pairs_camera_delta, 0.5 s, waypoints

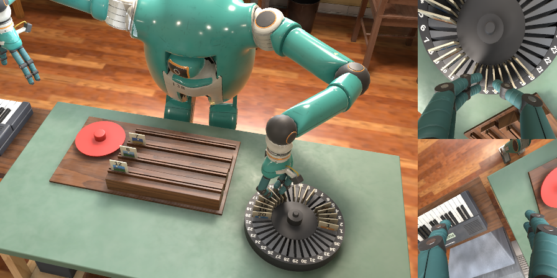R -591 -216 1403, -1 70 71, 80 43 -42, 126, tips 0 -75 146, 12 74 147, -12 74 147. L 177 140 1227, 3 69 73, -82 43 -37, 18, tips 0 18 144, 12 -17 146, -12 -18 146. Base. Camera 1039, 0 -70 -71

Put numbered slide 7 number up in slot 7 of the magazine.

R: position x=+0 y=+0 z=+0 index index_x=+0 index_y=+0 index_z=+0 middle middle_x=+0 middle_y=+0 middle_z=+0 | L: position x=-12 y=-20 z=-11 rotation rx=+0.1 ry=-1.0 rz=-1.1 grip=+2 thumb thumb_x=+0 thumb_y=+1 thumb_z=+1 index index_x=+0 index_y=-1 index_z=+0 middle middle_x=+0 middle_y=+1 middle_z=+1 | base forward=+0 left=+0 turn_left=+0.0
